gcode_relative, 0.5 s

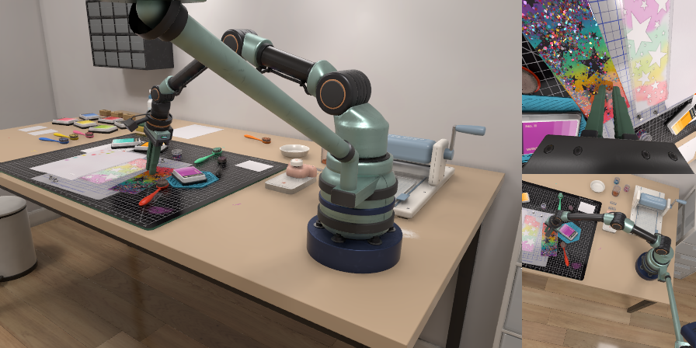R 645 -53 29, 35 -3 -94, 90 -26 35, 12. Camera -284 685 395, 56 -76 -32, -81 -59 0

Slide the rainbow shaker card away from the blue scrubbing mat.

G91 G1 X-6.4 Y104.3 Z0.0 A3.4 B-2.2 C0.4 S11.6
